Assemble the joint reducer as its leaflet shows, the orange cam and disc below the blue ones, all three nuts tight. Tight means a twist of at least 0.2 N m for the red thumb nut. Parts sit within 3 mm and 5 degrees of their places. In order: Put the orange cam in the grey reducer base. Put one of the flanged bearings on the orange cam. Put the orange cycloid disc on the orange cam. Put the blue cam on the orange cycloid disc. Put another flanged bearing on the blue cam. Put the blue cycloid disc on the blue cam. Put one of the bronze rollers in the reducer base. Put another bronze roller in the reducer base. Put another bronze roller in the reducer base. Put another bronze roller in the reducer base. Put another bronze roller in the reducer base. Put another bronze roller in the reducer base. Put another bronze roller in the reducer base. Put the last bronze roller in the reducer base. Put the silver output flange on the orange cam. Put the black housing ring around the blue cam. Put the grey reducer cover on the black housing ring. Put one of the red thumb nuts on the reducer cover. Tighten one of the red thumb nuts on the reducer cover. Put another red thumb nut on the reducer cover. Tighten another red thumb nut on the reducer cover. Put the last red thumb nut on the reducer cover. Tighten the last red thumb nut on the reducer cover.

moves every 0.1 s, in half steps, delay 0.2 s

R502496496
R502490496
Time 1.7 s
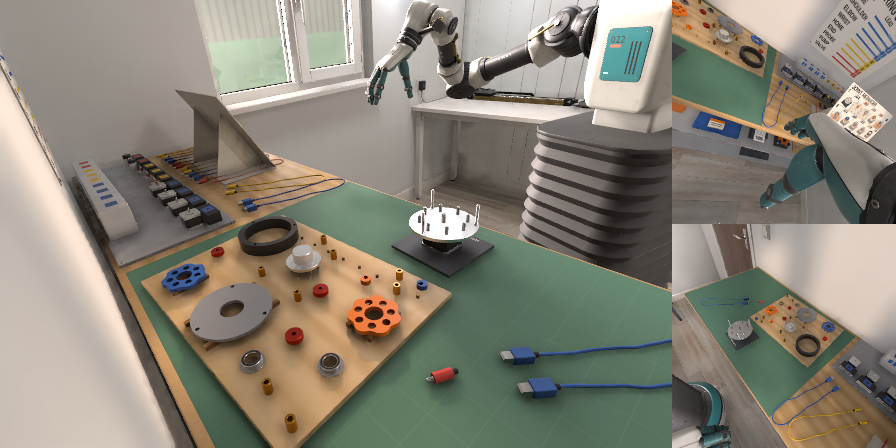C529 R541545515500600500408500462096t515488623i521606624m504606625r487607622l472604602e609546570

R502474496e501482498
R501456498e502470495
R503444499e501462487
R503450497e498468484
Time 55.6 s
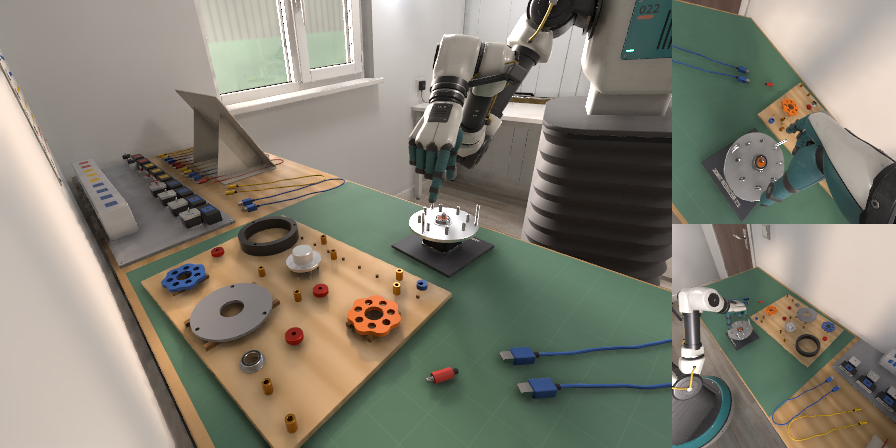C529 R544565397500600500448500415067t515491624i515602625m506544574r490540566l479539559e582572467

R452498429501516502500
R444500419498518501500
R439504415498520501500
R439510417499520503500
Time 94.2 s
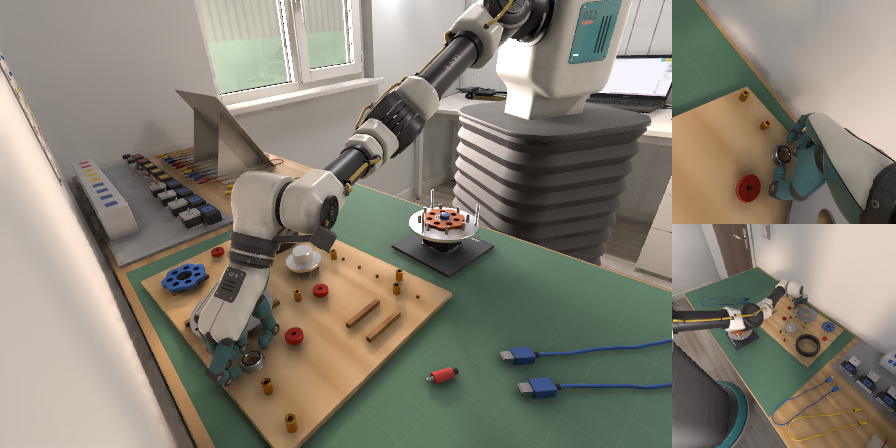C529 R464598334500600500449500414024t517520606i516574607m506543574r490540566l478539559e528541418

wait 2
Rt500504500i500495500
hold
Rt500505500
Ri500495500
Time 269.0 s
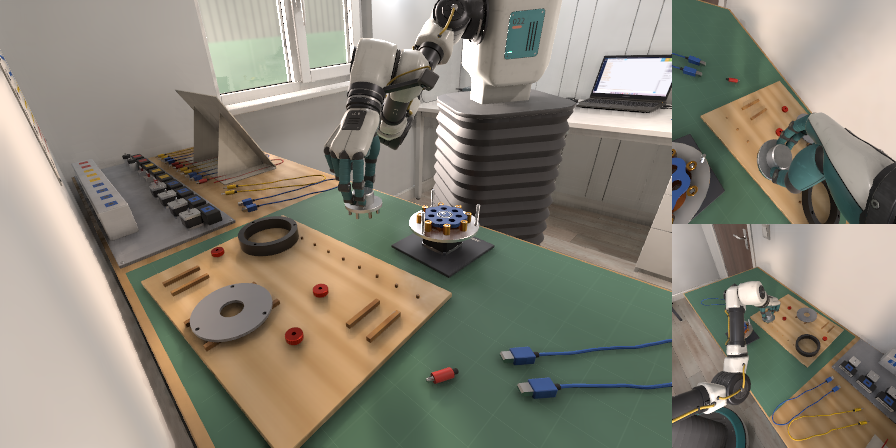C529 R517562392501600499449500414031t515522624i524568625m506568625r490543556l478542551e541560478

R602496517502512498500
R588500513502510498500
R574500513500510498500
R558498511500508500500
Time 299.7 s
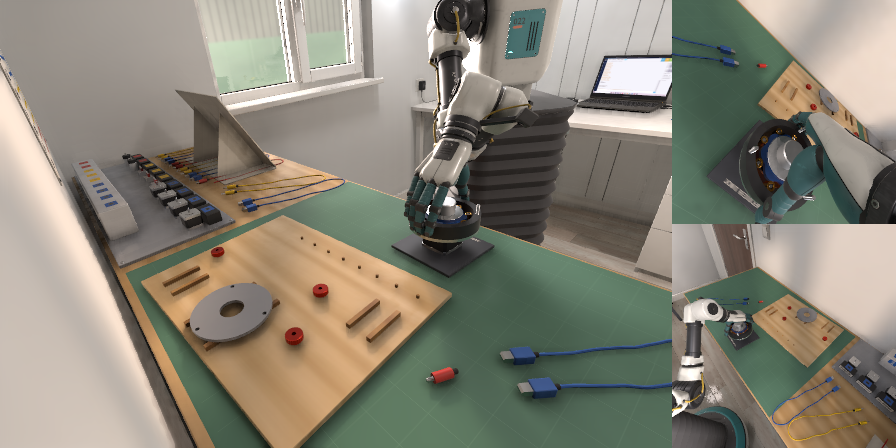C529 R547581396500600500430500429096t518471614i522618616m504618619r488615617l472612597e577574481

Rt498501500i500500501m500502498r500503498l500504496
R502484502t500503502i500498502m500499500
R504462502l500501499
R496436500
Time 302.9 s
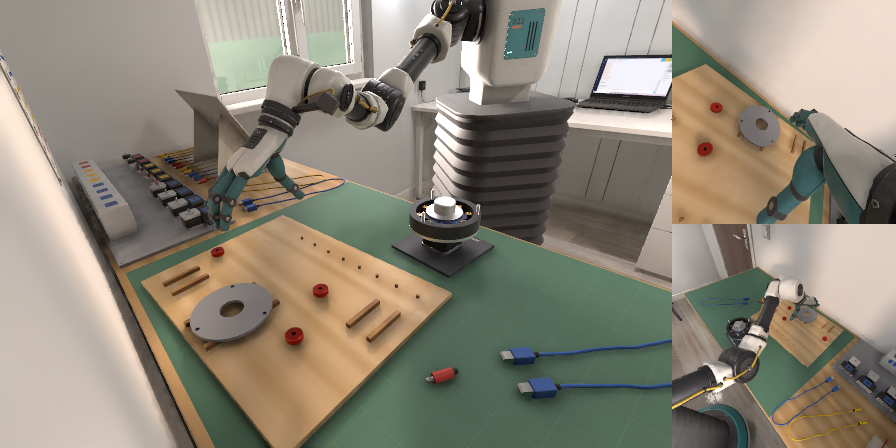C529 R464566380497600498427496431096t515471613i521622614m504623614r488623611l471619590e524542462

B537478503
B532481502
B524486501
B515492501
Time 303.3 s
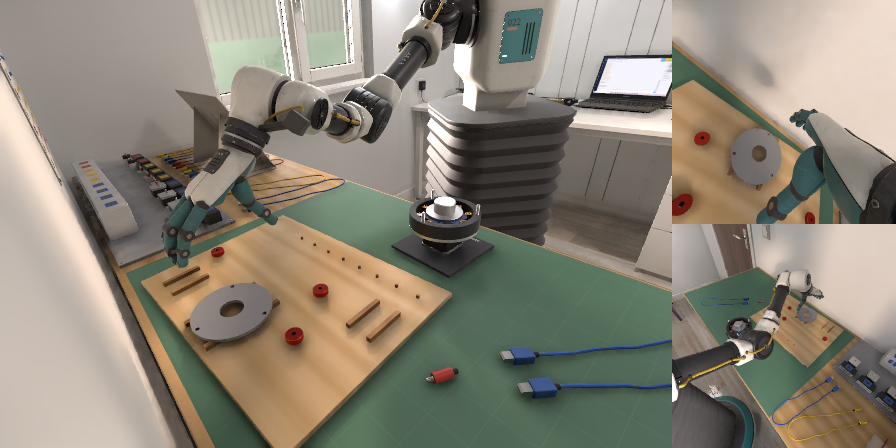C529 R455567361498600498428497431096t515471613i521622614m504623614r488623611l471619590e515542446

hold
hold
hold
hold
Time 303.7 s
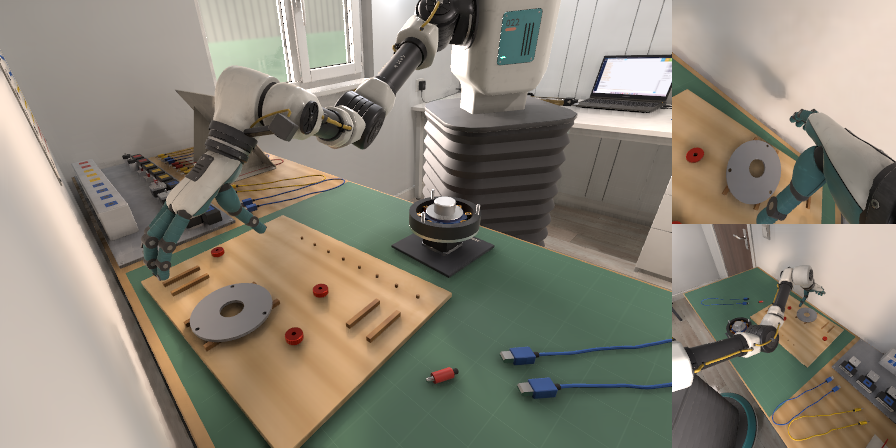C529 R454566358497600498428496431096t515471613i521622614m504623614r488623611l471619590e512542443

hold
hold
hold
hold
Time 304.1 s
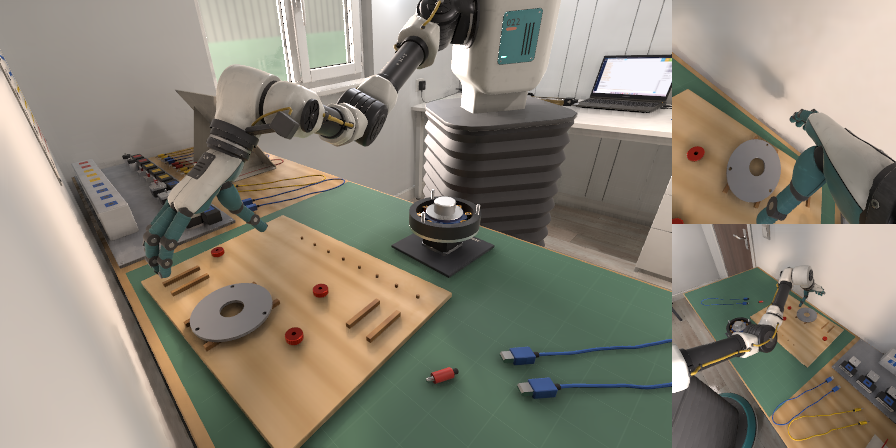C529 R454567358498600498428497431096t515471613i521622614m504623614r488623611l471619590e513542442

hold
hold
hold
R502516500
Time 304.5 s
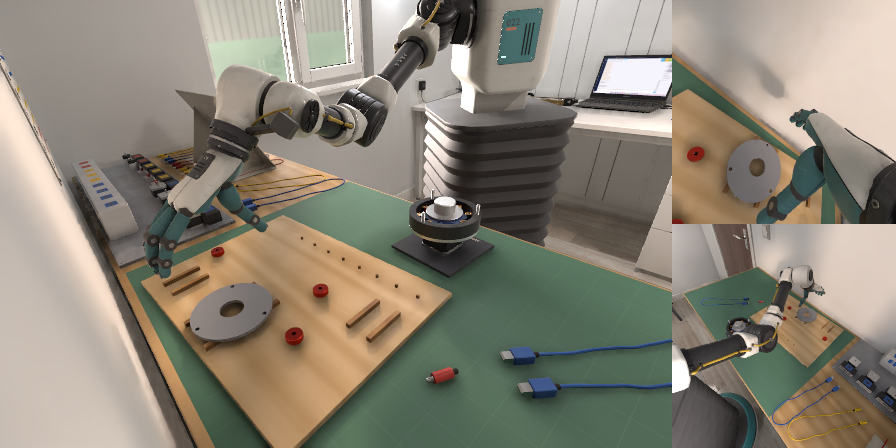C529 R454566358498600498428497431096t515471613i521622614m504623614r488623611l471619590e513542442

R504536500
R504552500
R504554498
R504550498
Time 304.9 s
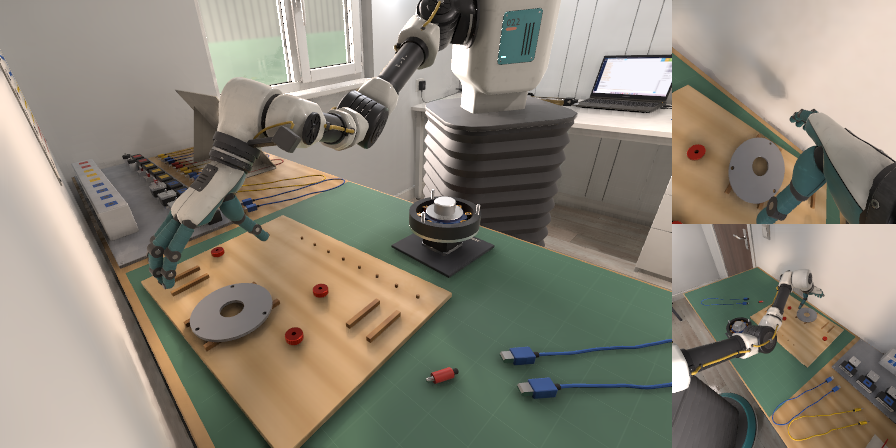C529 R454575357498600498428497431096t515471613i521622614m504623614r488623611l471619590e514544443

R504538500
R502518502
hold
hold
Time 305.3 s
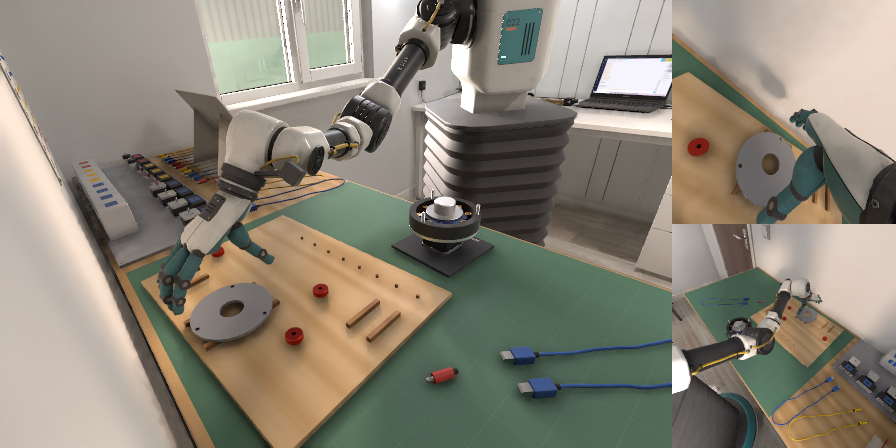C529 R454582357498600498428497431096t515471613i521622614m504623614r488623611l471619590e516546443

hold
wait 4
R502516504
R500534504
R500544504
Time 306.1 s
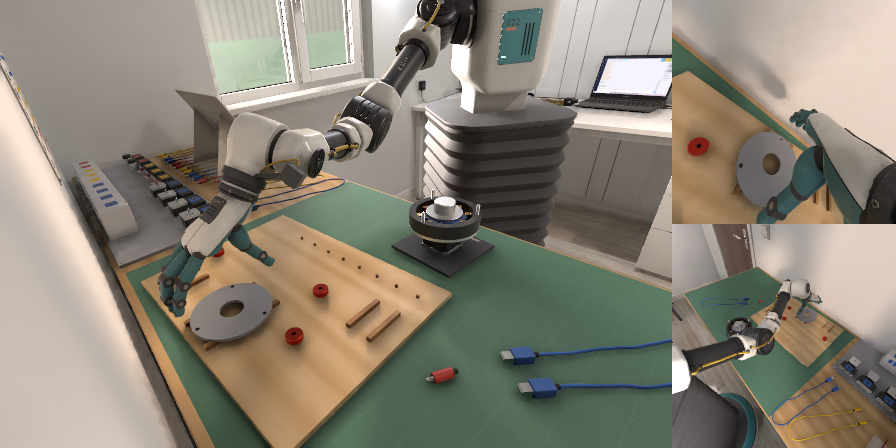C529 R454583357497600498428497431096t515471613i521622614m504623614r488623611l471619590e516546443

R500536504
R502530504
R504524504
R504520502
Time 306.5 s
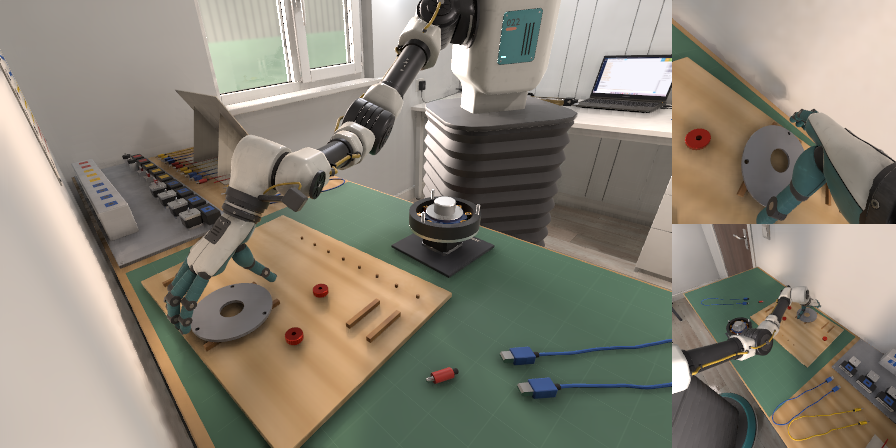C529 R453593357498600498428497431096t515471613i521622614m504623614r488623611l471619590e517547442

R502514502
R502506502
hold
hold
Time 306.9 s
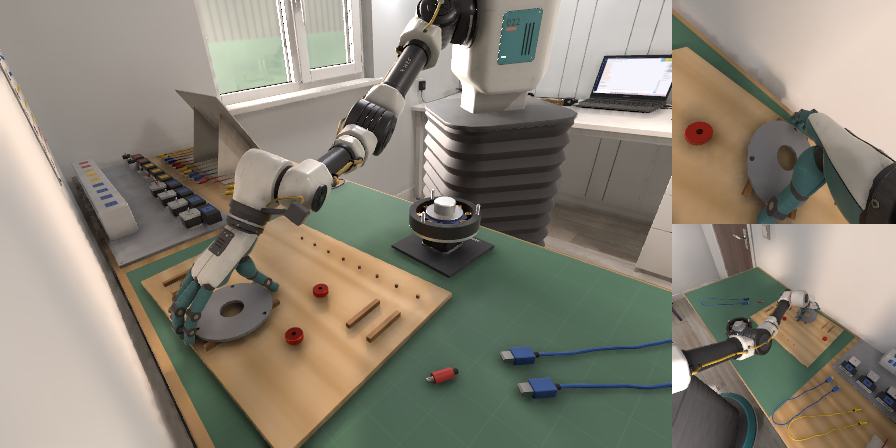C529 R453596357498600498428497431096t515471613i521622614m504623614r488623611l471619590e518547442

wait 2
Rt500504503i500495504m500495504r500495504l501495504
Rt500505503
Ri500494504r500494504l500496504
Rt500499499i500493504m500495503r500494504l500497503
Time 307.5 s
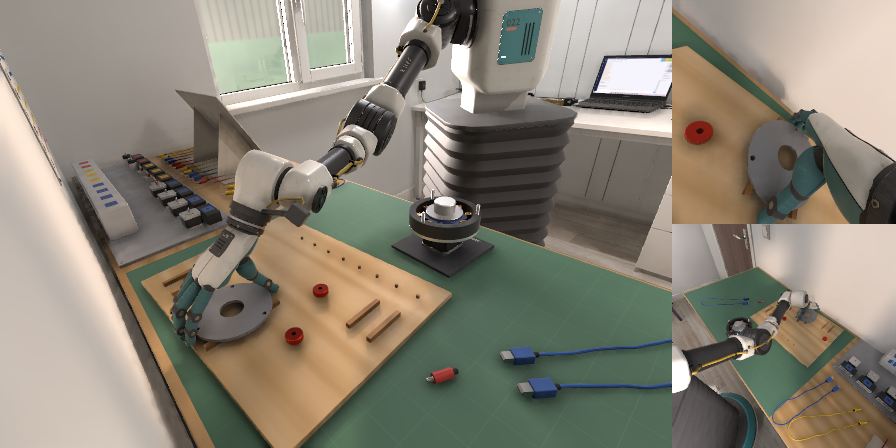C529 R453596357498600498428497431096t515473615i521619616m504619617r488620614l472615593e518547442

Rt500497498i500497501m500495503r500494504l500497503
Ri500499500m500495503r500495503l500495504
Rm500495503r500494503l500495503
Rm500494503r500494503l500496503
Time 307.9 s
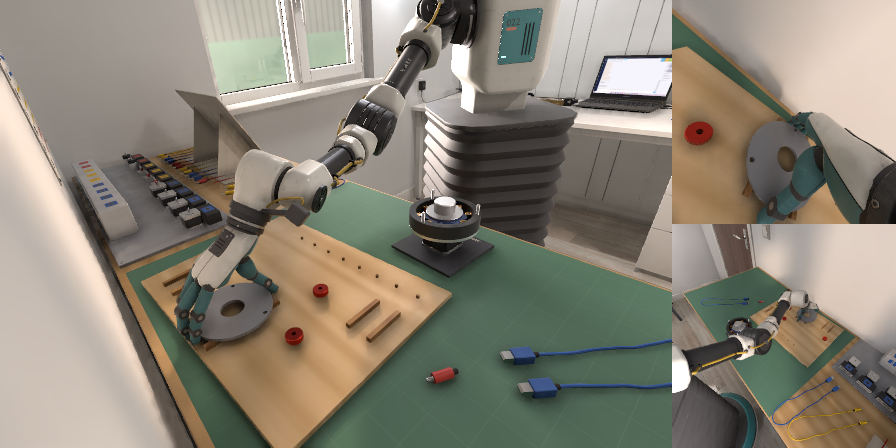C529 R453596357497600498428497431096t515471613i521615618m504616620r488613618l472612597e518547442

Ri500501499m500494503r500499500l500495503
Rm500493503l500495503
Ri500502499m500493503l500495503
Ri500502499m500492503
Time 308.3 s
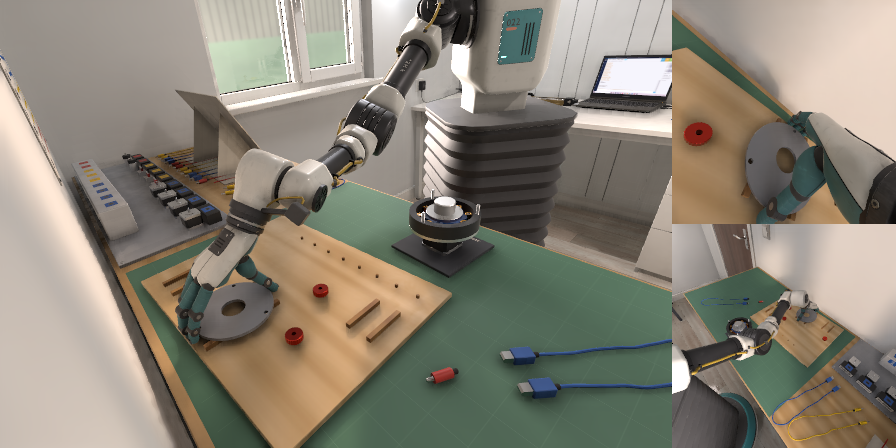C529 R453595357497600497428496431096t515471613i521616617m504614622r488611619l472605601e518547442

R504500504500500498500i500502499m500492503r500501500
Rm500491502
Rm500495501
Rt500505503i500498501m500495501r500499500l500504498
Rt500511506i500494503m500493501r500498501
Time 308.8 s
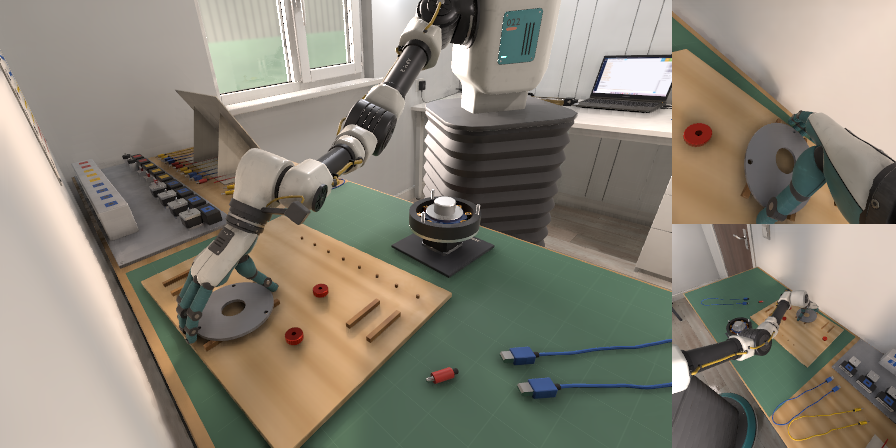C529 R453595357497600497428495431096t515471613i521618616m504612623r488612619l472603603e518548442

Rt500515507i500492503m500491501r500497501
R504502504m500489502
Rt499512504i500493503m500484503r500496501l500497502
R502498502t498511504m500483504
R502484502t497510503m500484504
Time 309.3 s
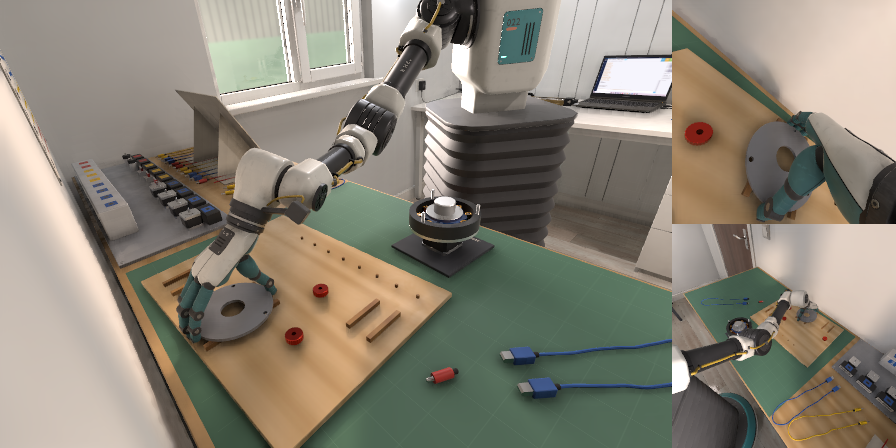C529 R453595357497600497428496430096t517477617i521614618m504614623r487612619l472606601e518547442

R504464504500498500500
R506440506500490500500
R514426508500480500500t496509503m501483503r501496501
R530428515500472500500
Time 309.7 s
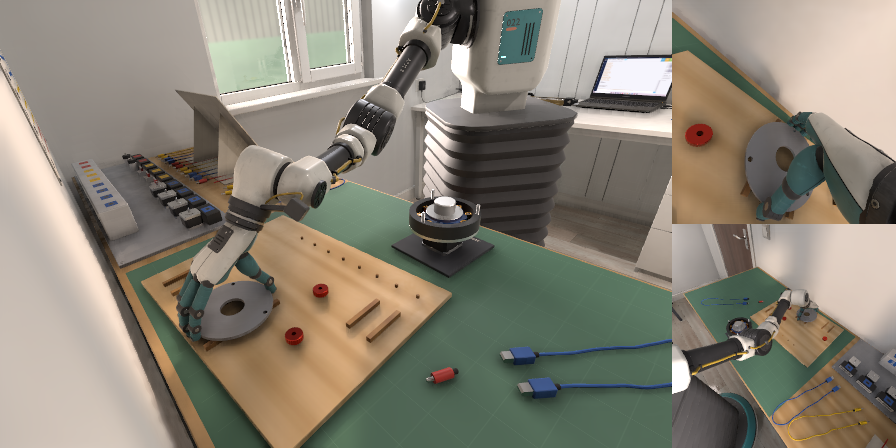C529 R454590357498600497430497428096t517477617i521613619m504613624r487611619l472604603e516548444

R548440521500464500500
R559454525500460500500t495509503
R565464528500460500500
R569472528500460500500t495508502
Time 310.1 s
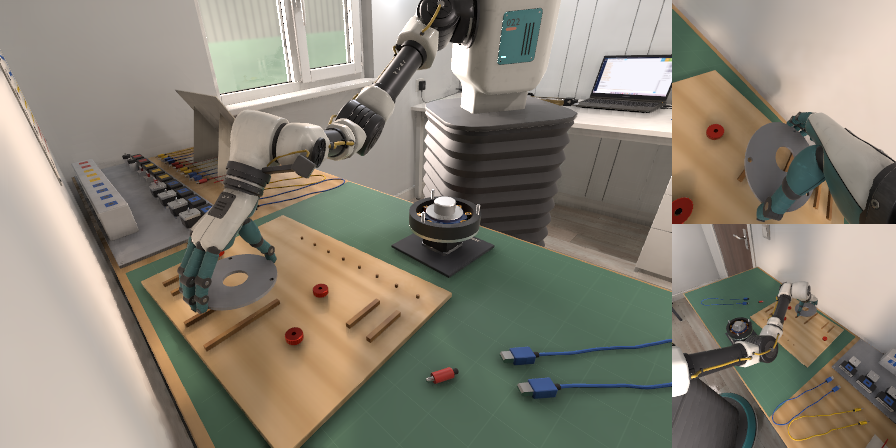C529 R460579360498600497446496416096t516477617i521613619m504613624r487611619l472604603e510550454

R571478530500460498500t496508502i499493503m501482502r500499500
R573484530500460498500t503514503i500494503m500496499r500501500l500497502
R569486530500462498500t503499501i500504500r500491502
R548490519500474498500t503498501i500503500m499497499r500498502l500497502
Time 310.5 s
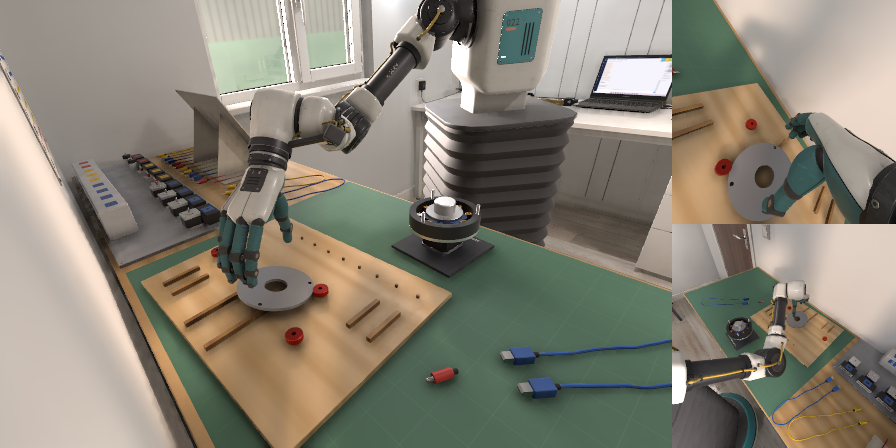C529 R474575366498600496471496404096t512485620i521606622m505596626r488608620l472603603e503550466

Rt501496501i500502501m499495500r500497501l500497502
R504496500500498498500t501501502i500497502r500494500l500497502
Rt500504502i500495502m500495500r500495500l501496502
Rt500505502i500495502m500495500r500495500
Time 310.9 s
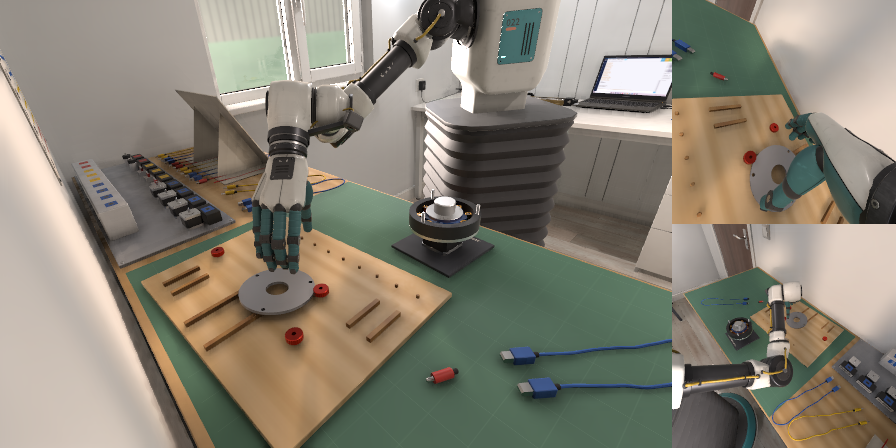C529 R482573368499600496486496401096t515486622i521608623m504591625r488603621l472599605e500549470

R502496502i500496501m500495499r500495500l500495502
Rt500496498i500506497m500522498r500512498l499512493
Rt500486493i500521488m500535490r500522492l499524484
Rt503481489i500519489r500520492
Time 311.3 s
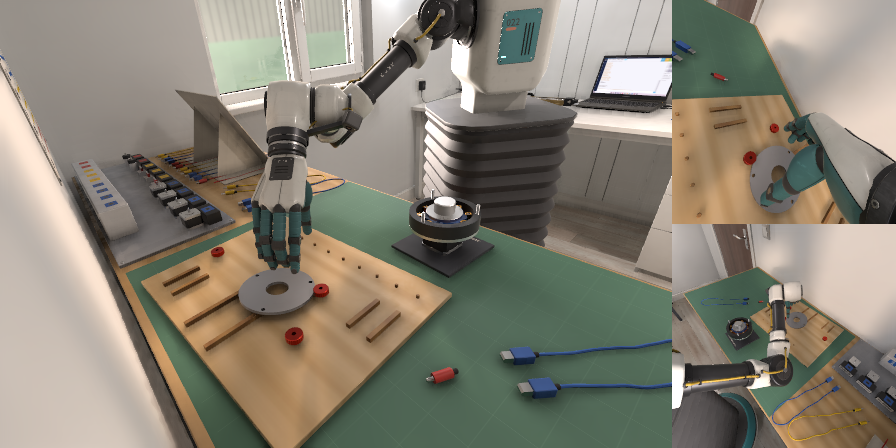C529 R482573368500600496486496401092t515490624i521603625m504590625r488599621l472596607e500549470

Rt501485491
Rt498493495m500506496r500507495l500504496
Rt498498498
hold
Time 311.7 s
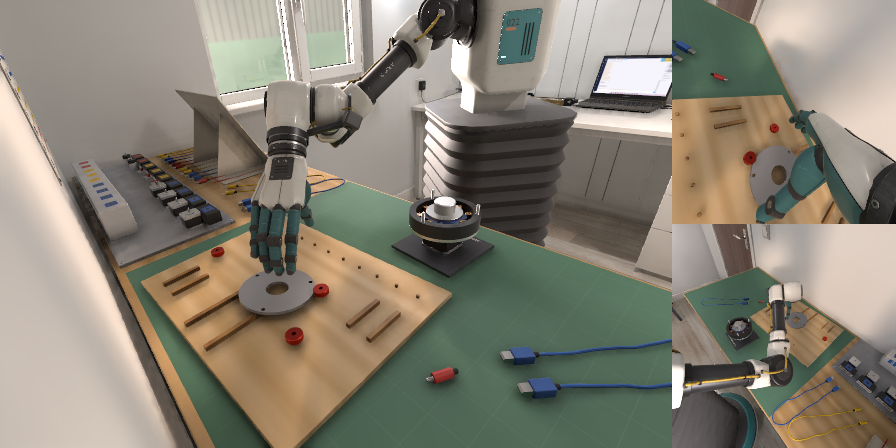C529 R482573368500600496486496401096t517472614i521622614m504621616r488619614l472617592e500549470

hold
hold
R496504502500484502500
R490512504498470504500
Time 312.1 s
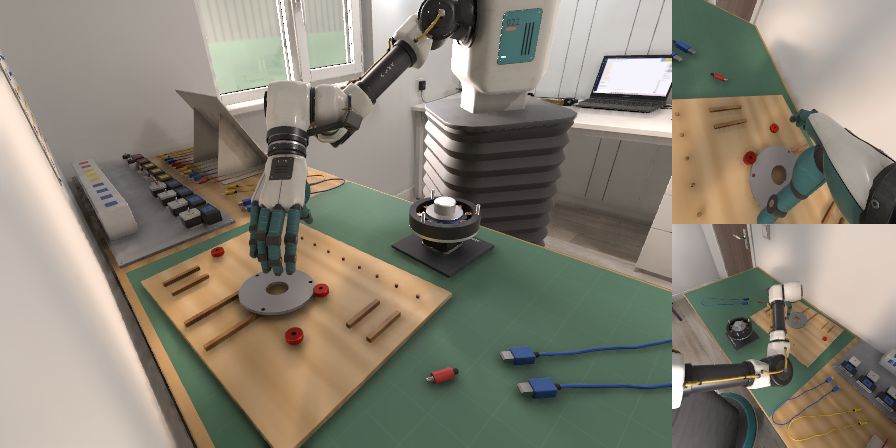C529 R482573368499600496487496401096t515471613i521622614m504623614r488623610l472618591e500549470

R486518506498462506500
R486518506498462504500
R486518504498462504500
R486516506500462504500
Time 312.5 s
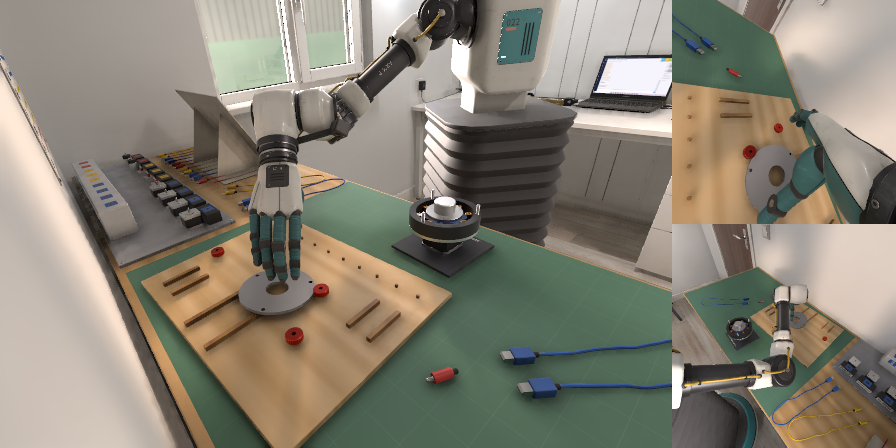C529 R479577369497600495510495401096t515471613i521622614m504623614r488623610l472618591e498546470

R488516506500462506500
R488518506500462506500
R486518504498462504500
R486518504498462504500
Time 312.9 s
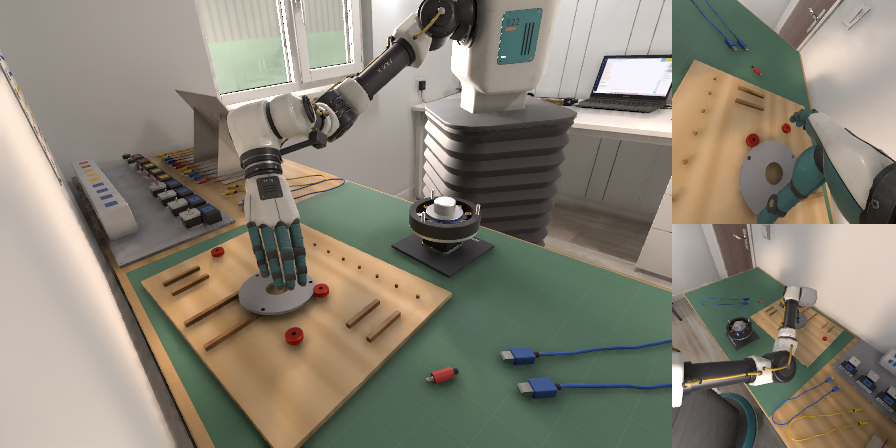C529 R475582370495600494540496408096t515471613i521622614m504623614r488623610l472618591e498544467

R488518506498462506500
R490520506500464506500
R488524506500476504500
R490532506
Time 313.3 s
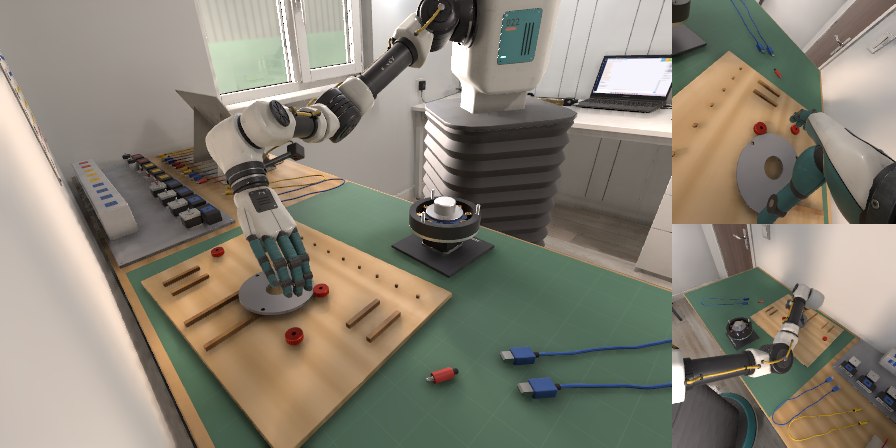C529 R472586370494599491560497420096t515471613i521622614m504623614r488623610l472618591e501543459

R494530506500498500500
R498524504
R502512502
hold
